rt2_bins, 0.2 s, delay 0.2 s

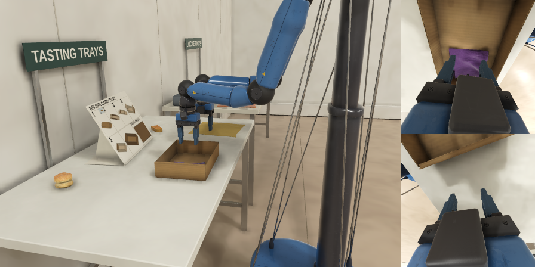R 495 -109 107, 0 0 -100, 100 -4 0, 58. L 499 109 107, 0 0 -100, -100 4 0, 58. Base. Camera 56 1366 531, 28 -92 -28, -96 -29 -2

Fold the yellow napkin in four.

0 128 128 128 128 128 128 99 128 128 128 128 128 128 96 129 84 128
